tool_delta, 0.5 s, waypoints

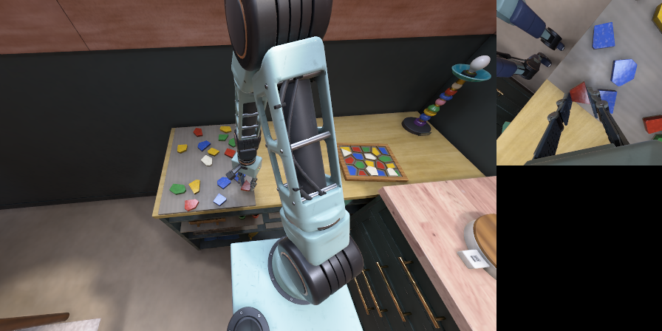R -4 665 377, 0 100 0, -89 0 45, 37. Base. Head -6 54. Camera 1540, 0 81 58, 100 0 0

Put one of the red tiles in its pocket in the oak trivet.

R413379478499500438492 B500500500 E500499
